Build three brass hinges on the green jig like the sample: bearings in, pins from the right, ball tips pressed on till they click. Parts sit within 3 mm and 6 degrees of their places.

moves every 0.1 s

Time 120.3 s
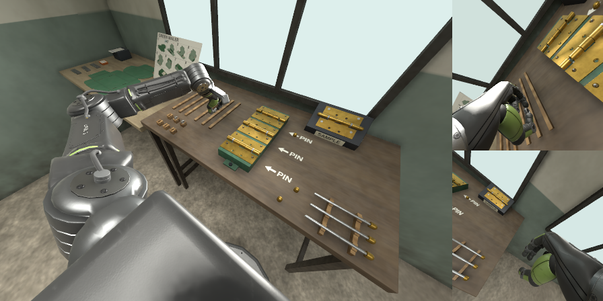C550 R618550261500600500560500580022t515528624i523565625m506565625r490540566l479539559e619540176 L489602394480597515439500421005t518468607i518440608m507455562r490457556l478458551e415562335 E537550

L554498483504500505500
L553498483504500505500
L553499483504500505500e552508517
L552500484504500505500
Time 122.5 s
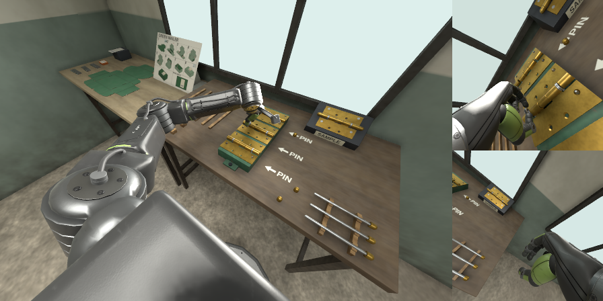C550 R618550261500600500560500580022t515528624i523565625m506565625r490540566l479539559e619540176 L525610384478596517438500422005t518468607i518440608m507455562r490457556l478458551e445573344 E537550

L498499500492500488500
L497499500490500487500
L497499501490500488500
L497500501491500488500
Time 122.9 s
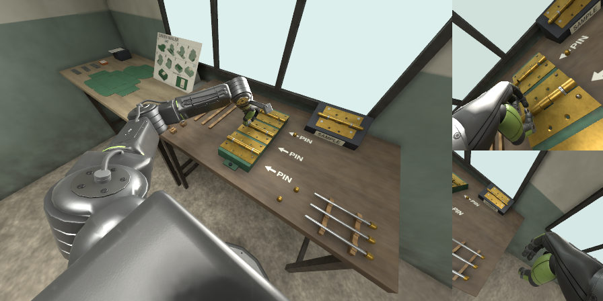C550 R618550261500600500560500580022t515528624i523565625m506565625r490540566l479539559e619540176 L525610384496600503438500422005t518468607i518440608m507455562r490457556l478458551e439574343 E537550

L497501501492500489500
hold
L499499500499500498500
hold
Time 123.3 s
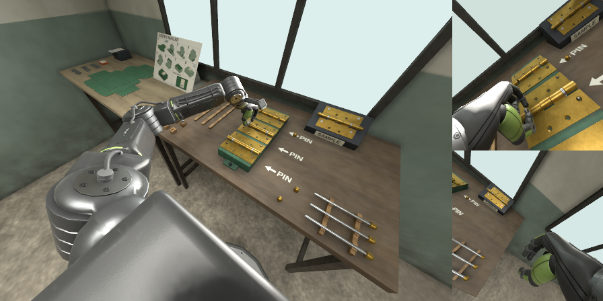C550 R618550261500600500560500580022t515528624i523565625m506565625r490540566l479539559e619540176 L525610384504600498438501422005t518468607i518440608m507455562r490457556l478458551e436574342 E537550

hold
L499502499e498498500
L499505499
L499506500
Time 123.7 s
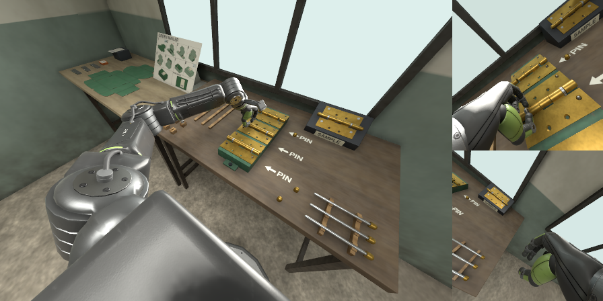C550 R618550261500600500560500580022t515528624i523565625m506565625r490540566l479539559e619540176 L524612384504600498438501422005t518468607i518440608m507455562r490457556l478458551e435574342 E537550

L499505500t500491495i502509495
L499503500t500497499i501503499
L499501499t500501500i500499500
Lt500504500i499497500
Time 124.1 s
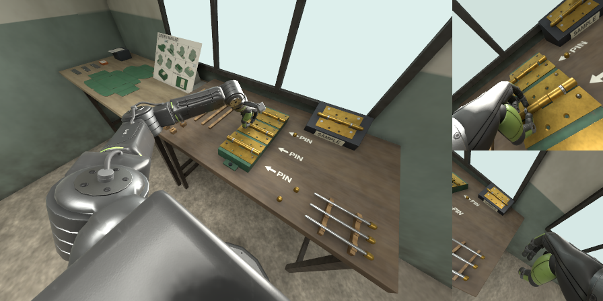C550 R618550261500600500560500580022t515528624i523565625m506565625r490540566l479539559e619540176 L524614384504600498438501422006t518469607i518440608m507455562r490457556l478458551e435575341 E537550

Lt500506500i499494500
Lt500506501i499492500m500501505r500502504l500501501
Lt499503500m500502507r500501503l501502505
Lm500501508r500502507l500501504
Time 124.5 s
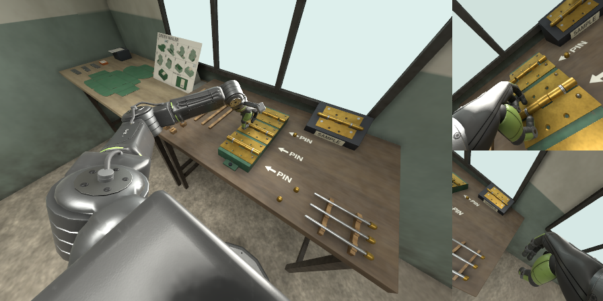C550 R618550261500600500560500580022t515528624i523565625m506565625r490540566l479539559e619540176 L524614384504600498438501422015t517475607i517432608m507456568r490458559l478460554e435575341 E537550

L499491500i500499499m500500506r500500504l500501503
L498478500m500500505r500500504l500500502
L486473502r500500502
L468479506r500500502l501500502
